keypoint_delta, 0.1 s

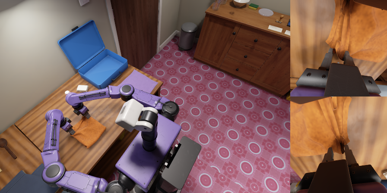R -459 1041 538, 6 100 -3, -83 7 55, 37. L -543 1042 420, 5 100 -4, 84 -7 -54, 37. Base. Camera 1085, -3 83 55, 100 3 0

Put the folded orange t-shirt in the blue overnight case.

R497487501509500495492501506 L498487502509500494492501505 B500500500
